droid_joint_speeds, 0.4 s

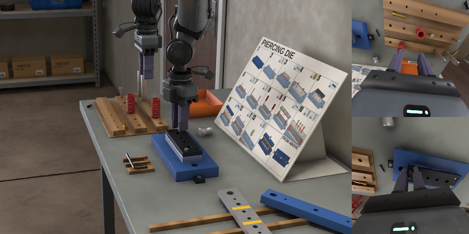R joints 54 -8 -112 56 -56 -21 -48, 356 64 71, 0 0 -100, 38 -93 0, 19. L joints 51 59 -95 106 -56 -28 130, 323 302 154, 0 -1 -100, -1 100 -1, 40. Torso joints 672. Base. Camera -58 -1219 605, 28 89 -35, 96 -29 1

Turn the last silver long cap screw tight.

[0.19, -0.12, -0.43, 0.04, 0.17, 0.34, -1.77, 0.80, 0.00, 0.00, 0.00, -0.01, 0.01, 0.00, -0.01, 0.57, 0.003, 0.000, 0.000, 0.000]
